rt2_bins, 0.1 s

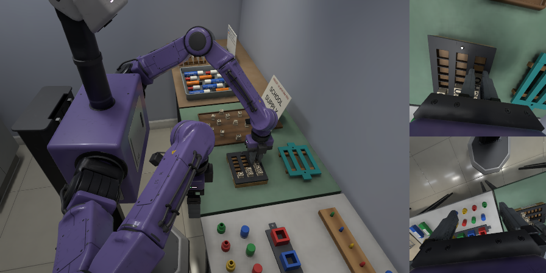R 298 -199 236, 0 0 -100, 0 100 0, 94. L 540 94 45, 0 0 -100, 99 13 0, 17. Base. Camera 307 -588 819, 3 73 -69, 100 -3 1

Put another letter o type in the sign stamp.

0 128 128 128 128 128 128 0 128 128 128 128 129 128 168 128 128 128
